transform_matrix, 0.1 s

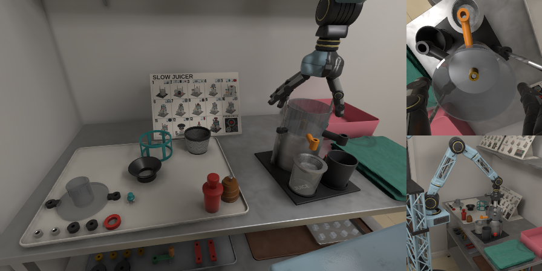R 597 -188 242, 0 0 -100, 62 79 0, 152, tips 0 -91 176, 30 120 161, 0 90 178, -30 120 160. Camera 83 333 500, 83 -24 -51, -28 -96 1
matrix: -0.785 0.619 -0.004 0.597 0.619 0.785 -0.001 -0.188 0.003 -0.003 -1.000 0.242; gripper: 0.152; thumb: 0.000 -0.091 0.176; index: 0.030 0.120 0.161; middle: 0.000 0.090 0.178; ring: -0.030 0.120 0.160

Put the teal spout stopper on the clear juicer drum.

thumb: 0.000 -0.093 0.176; index: 0.030 0.124 0.157; ring: -0.030 0.125 0.157
